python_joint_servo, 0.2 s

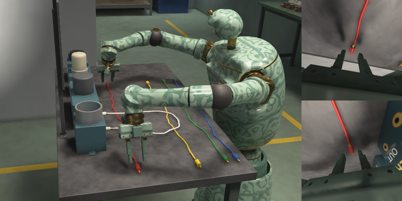R joints 119 35 -106 69 -140 122 -102, 648 -356 42, 0 -41 -91, 100 1 -1, 38. L joints 123 39 -115 68 -132 114 -101, 644 403 42, 0 41 -91, -100 -1 0, 38. Torso joints 181. Base. Camera 873 1456 754, -23 -88 -41, -97 23 3
right.servo_j([2.071, 0.612, -1.846, 1.200, -2.450, 2.133, -1.778])
right.gripper.move(0.038)
left.servo_j([2.152, 0.673, -2.002, 1.185, -2.297, 1.993, -1.768])
left.gripper.move(0.038)
torso.move(0.181)
base.move(0.000, 0.000, 0.000)

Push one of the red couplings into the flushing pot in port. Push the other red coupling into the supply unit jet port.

right.servo_j([2.028, 0.617, -1.835, 1.208, -2.453, 2.095, -1.740])
left.servo_j([2.111, 0.681, -1.991, 1.194, -2.300, 1.954, -1.729])
